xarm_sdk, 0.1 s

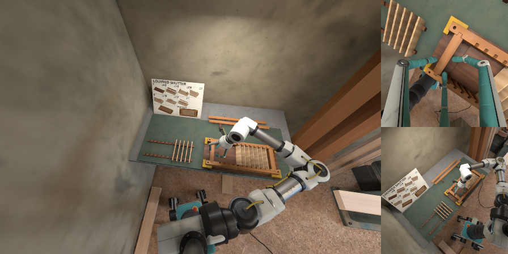R 406 -254 115, 10 25 -96, -33 -90 -27, 47, tips 0 -29 199, 26 15 200, -26 15 199. Base. Camera 116 -26 998, 49 -10 -86, -21 -98 -1
arm.set_servo_cartesian([405.6, -253.9, 115.4, -164.2, -0.4, -20.3])
arm.set_gripper_position(226)
arm.move_thumb(0.0, -29.3, 199.5)
arm.move_index(25.7, 15.0, 199.5)
arm.move_middle(-26.1, 15.1, 199.4)
base.move(0.0, 0.0, 0.0)

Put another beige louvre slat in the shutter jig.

arm.set_servo_cartesian([432.7, -173.5, 116.5, -170.2, -0.7, -20.8])
arm.set_gripper_position(227)
arm.move_index(25.7, 15.1, 199.6)
arm.move_middle(-26.0, 15.2, 199.5)
base.move(0.1, 0.1, 0.0)
